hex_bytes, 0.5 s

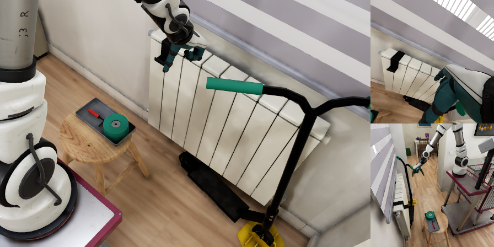R 64 613 664, -11 99 -1, 76 9 65, 72, tips 15 -13 123, 15 106 124, 6 44 74, -10 40 66. Camera 1537, 9 80 59, 99 -12 0

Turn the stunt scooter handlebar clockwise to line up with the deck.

3CA9C15446E77C388E405800800800800800800800800800800800800
